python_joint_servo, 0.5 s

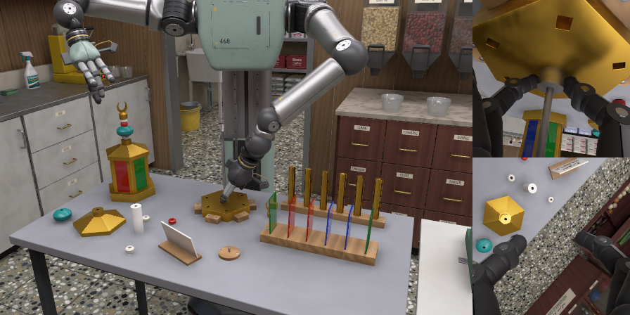R joints 132 75 -122 109 -70 21 91, 522 -360 1245, 26 35 -90, 75 52 42, 51, tips 0 -36 145, 23 101 131, 0 33 146, -23 101 131. L joints 75 20 -120 91 -34 8 -36, 406 -31 890, -22 -46 -86, 96 -28 -10, 22, tips 0 20 144, 23 -87 141, 0 -19 147, -23 -88 140. Torso joints 912. Base. Camera 1613 140 1489, -93 -10 -36, -10 99 -2
right.servo_j([2.303, 1.312, -2.121, 1.905, -1.222, 0.369, 1.595])
right.gripper.move(0.051)
right.move_thumb(0.000, -0.036, 0.145)
right.move_index(0.023, 0.101, 0.131)
right.move_middle(0.000, 0.033, 0.146)
right.move_ring(-0.023, 0.101, 0.131)
left.servo_j([1.311, 0.352, -2.091, 1.582, -0.592, 0.140, -0.632])
left.gripper.move(0.022)
left.move_thumb(0.000, 0.020, 0.144)
left.move_index(0.023, -0.087, 0.141)
left.move_middle(0.000, -0.019, 0.147)
left.move_ring(-0.023, -0.088, 0.140)
torso.move(0.912)
base.move(0.000, 0.000, 0.000)

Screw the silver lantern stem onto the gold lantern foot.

right.servo_j([2.304, 1.314, -2.120, 1.908, -1.222, 0.368, 1.595])
right.gripper.move(0.052)
right.move_index(0.023, 0.103, 0.129)
right.move_middle(0.000, 0.034, 0.146)
right.move_ring(-0.023, 0.103, 0.129)
left.servo_j([1.332, 0.313, -2.110, 1.539, -0.618, 0.212, -0.702])
left.gripper.move(0.007)
left.move_thumb(0.000, 0.004, 0.137)
left.move_index(0.023, -0.089, 0.140)
left.move_middle(0.000, 0.009, 0.133)
